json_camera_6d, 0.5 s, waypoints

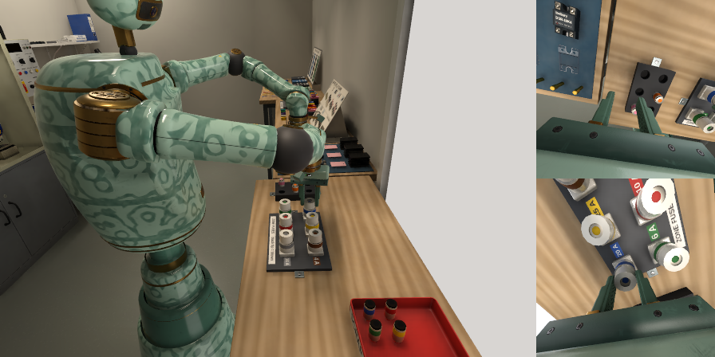R 132 73 915, 7 88 46, -96 -6 26, 34. L 117 -92 1105, 6 89 45, -3 45 -89, 38. Base. Camera 563, -6 -89 -46
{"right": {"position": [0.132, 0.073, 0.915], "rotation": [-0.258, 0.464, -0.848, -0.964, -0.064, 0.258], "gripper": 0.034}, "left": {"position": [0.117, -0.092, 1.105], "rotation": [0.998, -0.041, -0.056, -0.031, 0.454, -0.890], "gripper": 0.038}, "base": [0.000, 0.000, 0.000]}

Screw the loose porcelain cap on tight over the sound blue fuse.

{"right": {"position": [0.132, 0.074, 0.913], "rotation": [-0.977, 0.149, -0.152, -0.203, -0.439, 0.875], "gripper": 0.000}, "left": {"position": [0.117, -0.092, 1.104], "rotation": [0.998, -0.041, -0.056, -0.031, 0.455, -0.890], "gripper": 0.038}, "base": [0.000, 0.000, 0.000]}
